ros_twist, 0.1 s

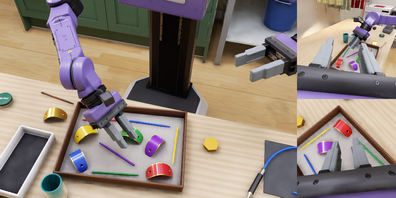R 672 109 109, 22 68 -70, 95 -31 0, 27. L 513 344 302, 65 -75 -10, -76 -63 -17, 52. Camera 1045 309 768, -60 -23 -77, -35 94 0

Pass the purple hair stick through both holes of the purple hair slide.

right_twist: {linear: {x: 0.008, y: -0.002, z: -0.026}, angular: {x: 0.00, y: 0.00, z: 0.00}}
right_gripper: {position: 0.027}
left_twist: {linear: {x: 0.168, y: -0.101, z: 0.019}, angular: {x: -0.28, y: -0.08, z: 0.40}}
left_gripper: {position: 0.052}
